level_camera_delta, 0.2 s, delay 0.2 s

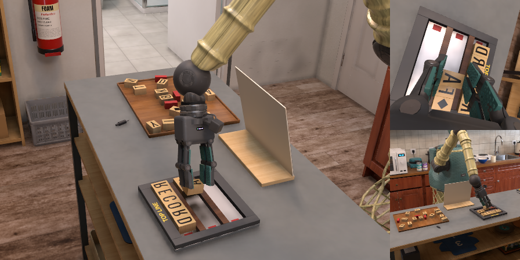R 32 671 923, 8 90 -43, -89 -12 -43, 41. Base. Camera 752, 2 51 86, 100 -4 0

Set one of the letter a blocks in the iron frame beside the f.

R500511500500500500490
